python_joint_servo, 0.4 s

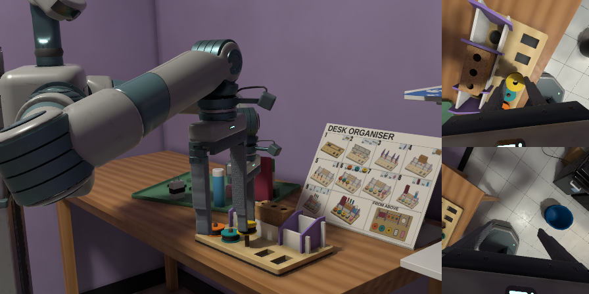R joints 88 92 -67 132 -76 105 -100, 349 -481 971, 0 0 -100, -63 -78 0, 128. L joints 85 8 -94 103 84 -87 63, 497 -77 804, 0 0 -100, -55 -83 0, 50. Torso joints 608. Base. Camera 158 -1353 1269, 21 96 -20, 97 -22 -4
right.servo_j([1.542, 1.614, -1.177, 2.307, -1.326, 1.834, -1.738])
right.gripper.move(0.128)
left.servo_j([1.487, 0.132, -1.635, 1.805, 1.468, -1.511, 1.091])
left.gripper.move(0.050)
torso.move(0.608)
base.move(0.000, 0.000, 0.000)

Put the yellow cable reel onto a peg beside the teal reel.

left.servo_j([1.483, 0.129, -1.637, 1.804, 1.464, -1.511, 1.102])
left.gripper.move(0.040)
